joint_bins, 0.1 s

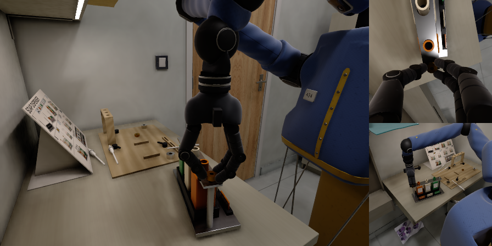R joints 116 -1 -99 97 -78 25 16, 630 232 165, -1 -2 -100, -99 14 0, 14, tips 0 -19 176, 15 18 177, -15 18 177. Torso joints 560. Base. Camera 752 592 401, -17 -93 -31, -98 18 0

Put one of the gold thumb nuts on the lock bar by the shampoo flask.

126 129 131 128 125 126 161 0 128 128 128 128 128 128 128 128 128 128 128 128 128
